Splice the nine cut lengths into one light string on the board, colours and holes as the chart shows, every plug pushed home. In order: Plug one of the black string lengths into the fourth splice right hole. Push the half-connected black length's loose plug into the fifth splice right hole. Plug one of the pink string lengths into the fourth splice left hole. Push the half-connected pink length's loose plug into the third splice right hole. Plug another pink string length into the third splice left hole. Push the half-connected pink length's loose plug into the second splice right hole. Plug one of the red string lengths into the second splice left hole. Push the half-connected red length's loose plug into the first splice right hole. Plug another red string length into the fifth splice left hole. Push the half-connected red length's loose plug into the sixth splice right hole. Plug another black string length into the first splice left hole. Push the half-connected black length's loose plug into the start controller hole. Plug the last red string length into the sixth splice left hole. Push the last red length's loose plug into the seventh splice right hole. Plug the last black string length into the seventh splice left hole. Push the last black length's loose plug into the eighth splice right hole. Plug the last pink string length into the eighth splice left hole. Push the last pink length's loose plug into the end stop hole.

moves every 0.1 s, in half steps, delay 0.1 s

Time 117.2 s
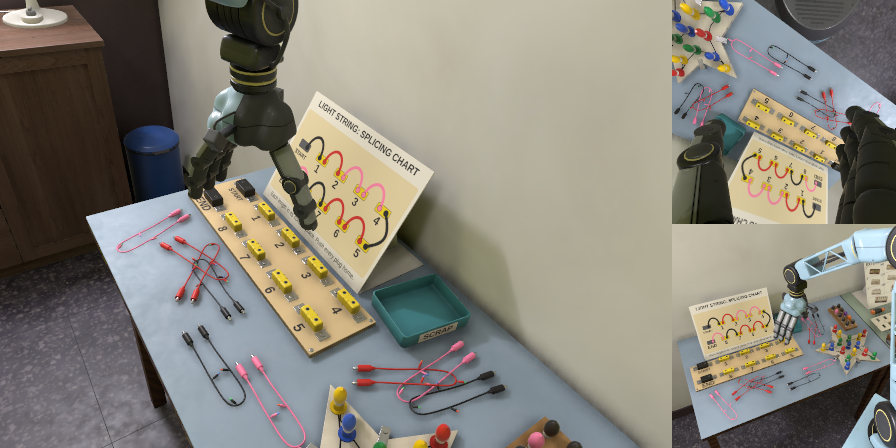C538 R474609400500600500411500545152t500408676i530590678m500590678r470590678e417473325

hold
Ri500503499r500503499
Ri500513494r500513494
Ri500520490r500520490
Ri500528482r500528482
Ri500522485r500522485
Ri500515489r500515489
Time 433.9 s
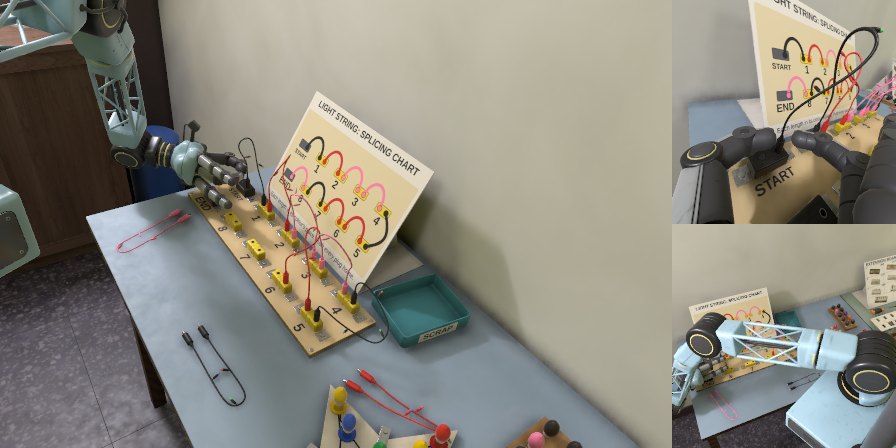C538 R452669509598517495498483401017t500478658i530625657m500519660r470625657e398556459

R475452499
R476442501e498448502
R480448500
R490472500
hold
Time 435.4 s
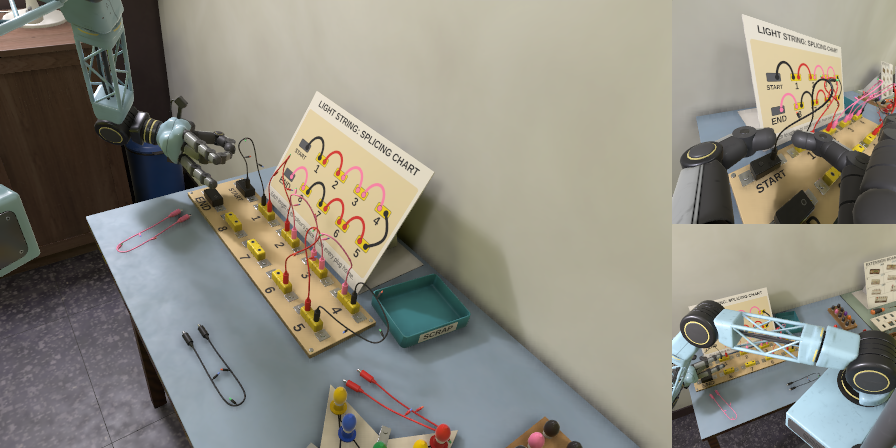C538 R446655509598518492494485401017t500478658i530625657m500519660r470625657e397542459

R500490492505508505500
R503488493505510505500e504484499
R502490491507512505500e500482498
R500488490510514506500e500484500
R500488490508514507500e505478497
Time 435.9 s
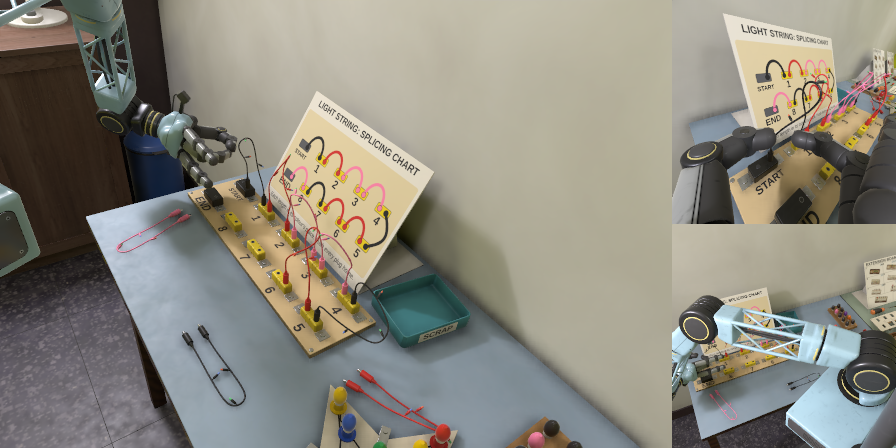C538 R446652506596523485487491401017t500478658i530625657m500519660r470625657e397538459

R502486489510514508500e508478498
R499486488512516508500e505474497
R497486486510518508500e505472495
R496484489512518510500e503472497
R494486489515520511500e505468495
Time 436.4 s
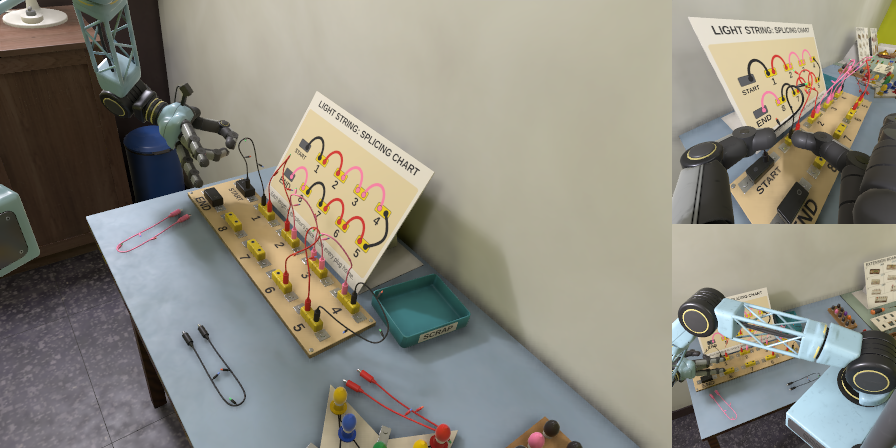C538 R446649503591532474473499404017t500478658i530625657m500519660r470625657e398532458

R491486488515520511500e505468495
R489486488517522511500e505468495
R487488486519524510500e505470495
R483488489522524509500e503466493
R481494490524526509500e498466492
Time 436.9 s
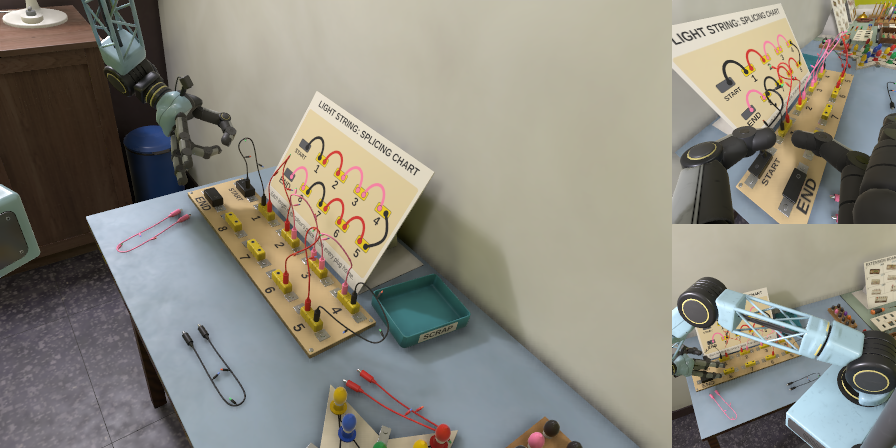C538 R442646500581545463454511412017t500478658i530625657m500519660r470625657e399523457

R480500492529528510500e496466493
R476508495531528510500e494468493
R477512497532526507500e489472494
R479516498534526505500e485476495
R481522498535524503500e485478495
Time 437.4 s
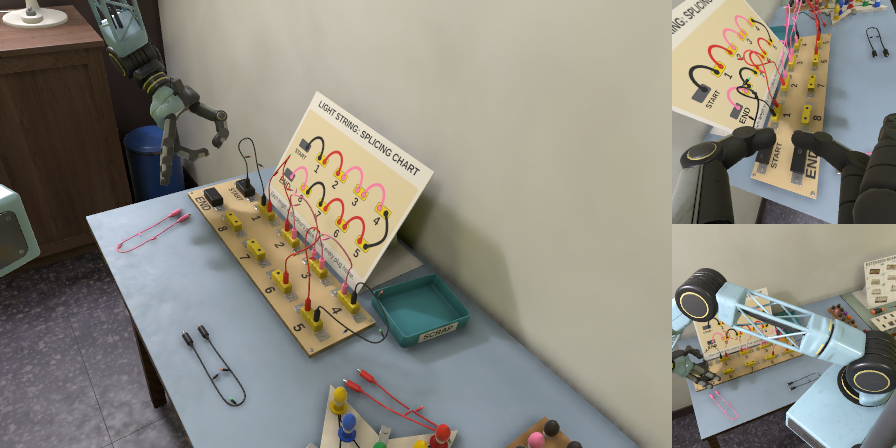C538 R436648498568562460433530433017t500478658i530625657m500519660r470625657e397514455

R484524501535524501500e483482496
R484528503535524501500e479488498
R487530505535522501500e477488497
R489528504535522501500e475488497
R489528504535524501500e475490497
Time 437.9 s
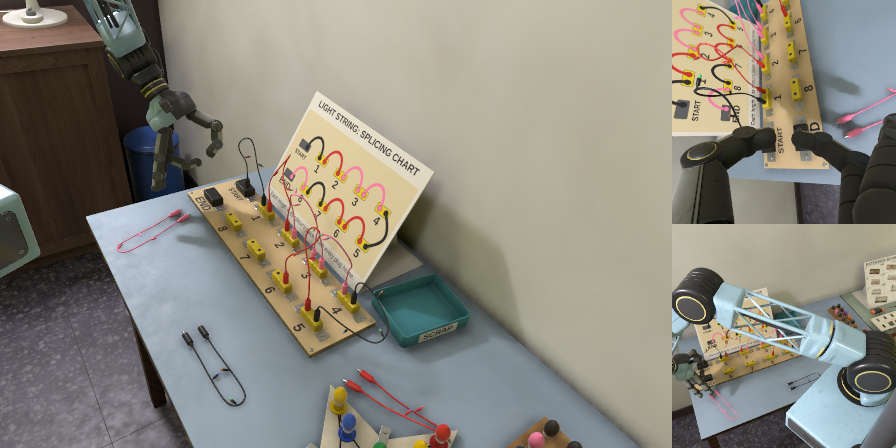C538 R432656499560573468421549463017t500478658i530625657m500519660r470625657e391511454

R491526508537524500500e473490498
R492526510537526500500e473492498
R492524510537526502500e472490496
R492520512539526502500e471490496
R494516511539528502500e470488494
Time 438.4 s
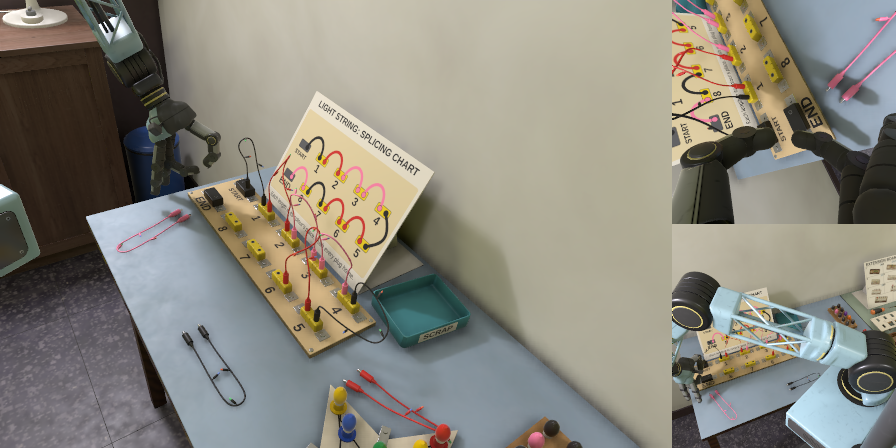C538 R429664502554582481417555503017t500478658i530625657m500519660r470625657e383509454

R495514515540530504500e468492495
R497512515540530506500e468492495
R496506519540530506500e470490494
R496502521541532508500e470490494
R499500523541532510500
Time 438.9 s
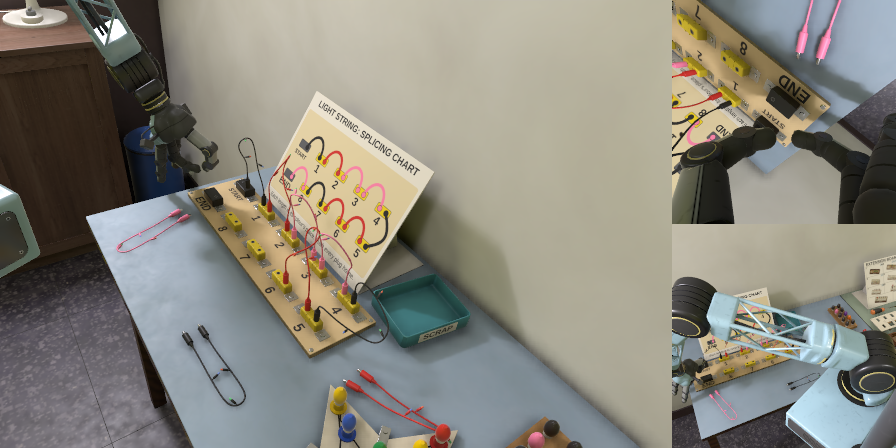C538 R428667507548588498423543546017t500478658i530625657m500519660r470625657e374507453

R499494525541532510500
R497490525541536512500
R498486527544538515500
R500484527545540517500
R500482529545542519500
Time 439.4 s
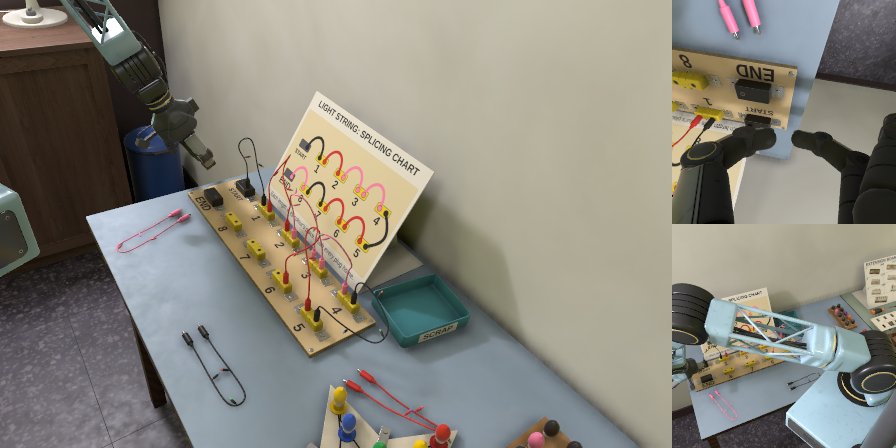C538 R427665514541589518443509582017t500478658i530625657m500519660r470625657e366505451

R502482528546548523500
R504484528547556529500
R509486523545558529500
R512492518541556528500
R513496512537556529500
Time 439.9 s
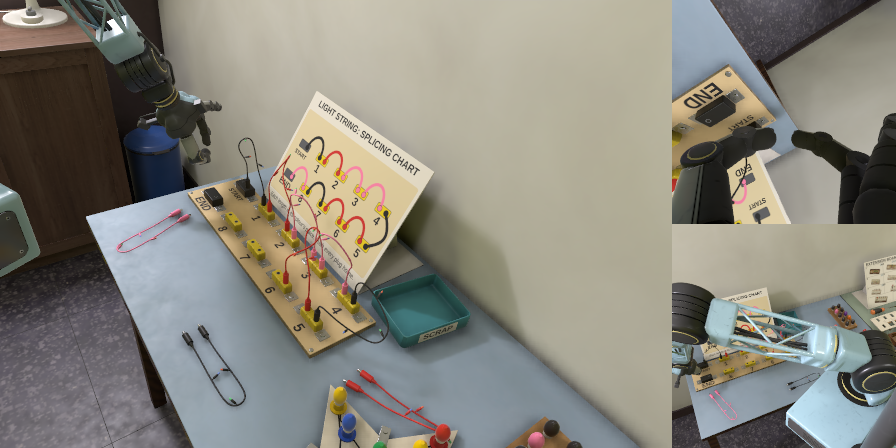C538 R428660522535586537493463593017t500478658i530625657m500519660r470625657e364503450

R516500509533554528500
R520500506528552527500
R517500504528552527500
R521500502528552525500
R524502499525552523500
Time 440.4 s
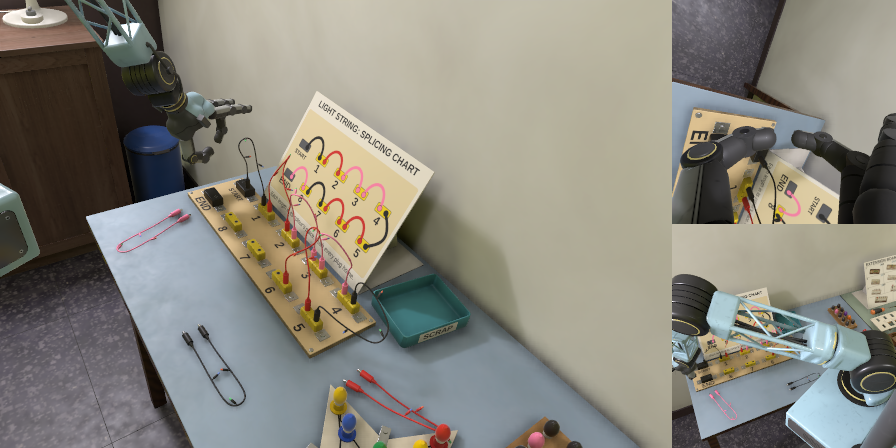C538 R433660524535583544549444566017t500478658i530625657m500519660r470625657e371502451

R526500498525552523500e533498503
R528500496525550523500e539496502
R531498493525550521500e535496501
R531498491525552519500e531498502
R530498489525552519500e531498502
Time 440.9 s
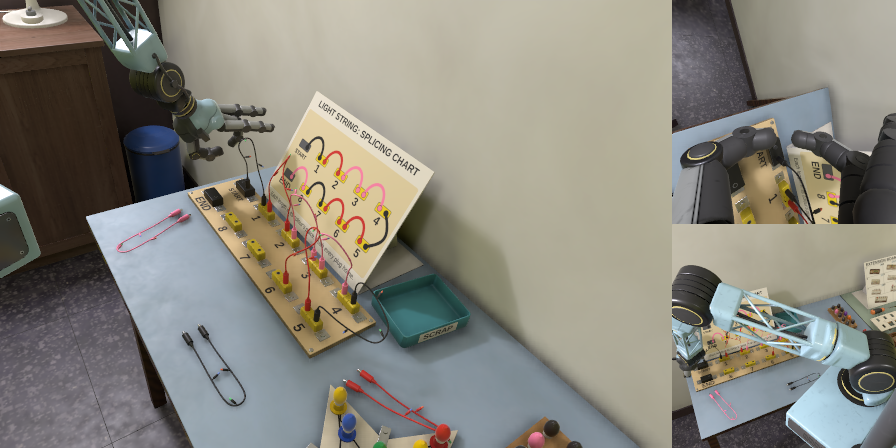C538 R441660523540580545583447519017t500478658i530625657m500519660r470625657e379502451

R532500487524550517500e529502502
R534500487524548515500e527502500
R534498489523548513500e523504501
R532498489522546509500e521504502
R535496490524544505500e517510504
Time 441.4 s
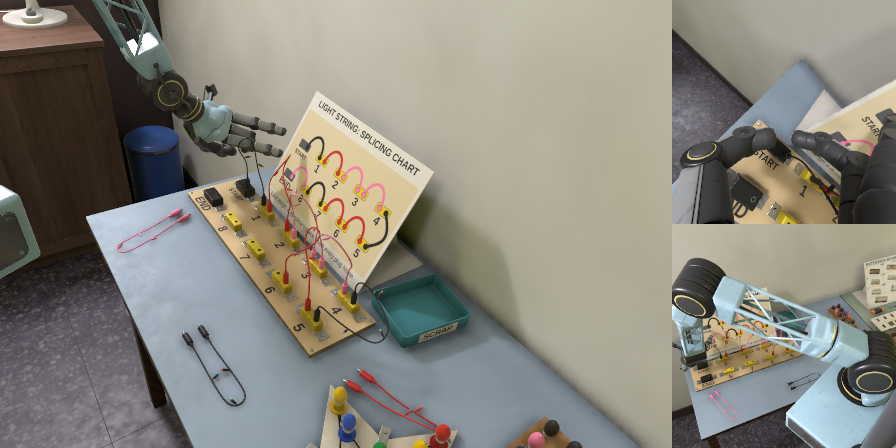C538 R450660520550576542586462466017t500478658i530625657m500519660r470625657e387502451

R535496492523542501500e513514505
R537494492523540495500e511518506
R537490492522536489500e506522507
R533488493517530484500e500524508
R527486494514526481500e496526509
